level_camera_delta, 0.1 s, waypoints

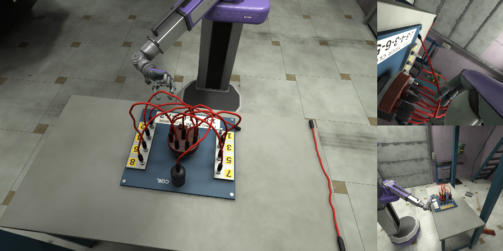R -85 672 613, 5 12 -99, 99 -17 3, 29, tips 13 26 122, 24 72 123, 6 69 123, -8 30 71, -18 31 64. Base. Camera 823, 2 82 57, 100 -2 0

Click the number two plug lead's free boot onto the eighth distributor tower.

R547478500507516486499t501500500i500499500m500500500r500501503l500500504 B500500500
